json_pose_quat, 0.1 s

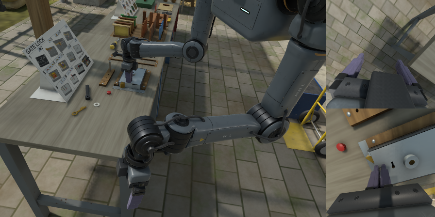R 296 -473 50, 0 -1 -100, -56 -83 0, 8. L 440 253 179, 18 0 -98, 0 -100 0, 94. Base. Camera 507 589 761, -29 -71 -64, -95 30 10
{"right": {"position": [0.296, -0.473, 0.050], "rotation": [0.003, 0.956, -0.293, 0.001], "gripper": 0.008}, "left": {"position": [0.440, 0.253, 0.179], "rotation": [0.001, 0.996, 0.000, 0.088], "gripper": 0.094}, "base": [0.000, 0.000, 0.000]}

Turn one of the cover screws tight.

{"right": {"position": [0.296, -0.472, 0.050], "rotation": [0.003, 0.906, -0.423, 0.001], "gripper": 0.023}}
